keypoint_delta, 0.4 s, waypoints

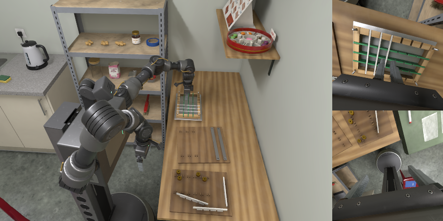R -107 937 721, 0 100 0, -22 0 -98, 110. L 147 1158 1467, 0 100 0, 8 0 100, 15. Base. Camera 1268, -1 66 75, 100 1 0

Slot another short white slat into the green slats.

R500500500 L500500500500501500500501500 B500500482
